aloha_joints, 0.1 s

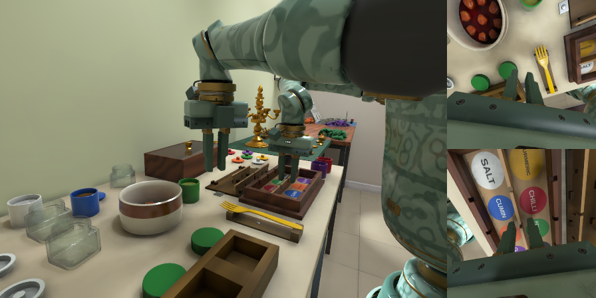R joints 109 24 -109 117 115 -86 48, 401 -68 44, 0 0 -100, 93 -37 0, 22. L joints 102 30 -85 84 130 -118 39, 560 161 135, 0 0 -100, -82 -58 0, 15. Torso joints 274. Base. Camera 464 578 265, 19 -96 -22, -98 -20 3
[1.773, 0.531, -1.477, 1.471, 2.276, -2.066, 0.684, 0.14, 1.905, 0.419, -1.908, 2.041, 2.008, -1.501, 0.840, 0.20, 0.274, 0.000, 0.000, 0.000]

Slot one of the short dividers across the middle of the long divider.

[1.773, 0.529, -1.478, 1.469, 2.276, -2.066, 0.684, 0.14, 1.943, 0.494, -1.894, 2.043, 2.067, -1.534, 0.764, 0.20, 0.274, 0.000, 0.000, 0.000]
